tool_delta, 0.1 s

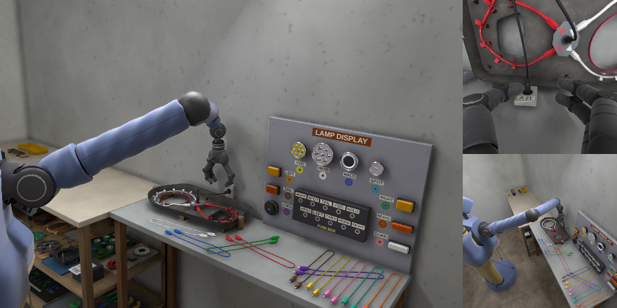R -27 685 1874, 6 99 9, -80 0 61, 60, tips 0 -42 168, 15 41 169, -15 40 169. Base. Camera 832, 1 28 96, 100 -4 0

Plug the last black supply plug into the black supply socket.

R504540494500500500502t500499500i500500500m500500500 B500500500
